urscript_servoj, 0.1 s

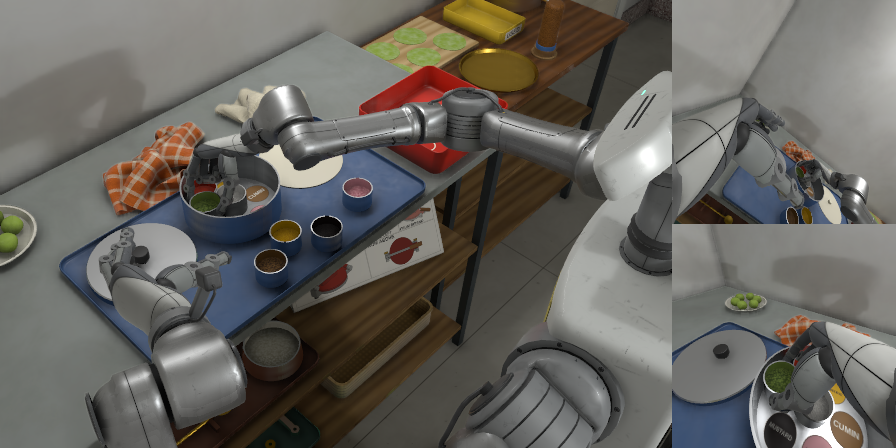R joints 67 33 -57 88 50 -57 75, 780 14 67, -2 50 -87, 100 4 0, 34, tips 13 16 134, 16 84 135, 7 48 68, -11 47 60. L joints 24 53 29 121 -103 76 -99, 536 295 325, 39 -87 -30, -91 -41 2, 104, tips 9 10 133, 25 -112 135, 6 -113 135, -11 -113 131. Torso joints 579. Base. Camera 27 688 966, 41 -59 -70, -82 -57 1
servoj([1.1609, 0.5789, -0.9900, 1.5335, 0.8786, -1.0018, 1.3134]) # right
rq_move(171) # right
set_thumb([0.013, 0.016, 0.134]) # right
set_index([0.016, 0.084, 0.135]) # right
set_middle([0.007, 0.048, 0.068]) # right
set_ring([-0.011, 0.047, 0.060]) # right
servoj([0.4219, 0.9224, 0.5139, 2.1162, -1.8004, 1.3293, -1.7299]) # left
rq_move(0) # left
set_thumb([0.009, 0.010, 0.133]) # left
set_index([0.025, -0.112, 0.135]) # left
set_middle([0.006, -0.113, 0.135]) # left
set_ring([-0.011, -0.113, 0.131]) # left
set_torso([0.579])
set_base([0.000, 0.000, 0.0000])

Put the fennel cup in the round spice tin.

servoj([1.1389, 0.5723, -0.9952, 1.5290, 0.8568, -0.9857, 1.3149]) # right
rq_move(208) # right
set_thumb([0.014, 0.036, 0.131]) # right
set_index([0.018, 0.066, 0.132]) # right
set_ring([-0.011, 0.046, 0.061]) # right
